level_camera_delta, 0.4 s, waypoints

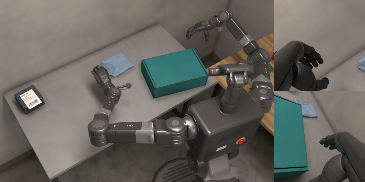R 405 1367 1417, -12 99 -5, -98 -11 18, 96, tips 15 -12 123, 21 105 124, 4 106 125, -13 107 121, -28 103 103. L -157 1429 1183, -32 71 63, 32 71 -63, 33, tips 15 -23 124, 21 -71 125, 4 -71 125, -12 -72 122, -28 -74 109. Base. Camera 1560, 3 80 60, 100 -3 0

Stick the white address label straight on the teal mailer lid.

R502500501t501500500i500500500m500500500r500500500l500501500 L501499501500500500499t500500500i500500500m500500500r500499500l500500500 B500542521
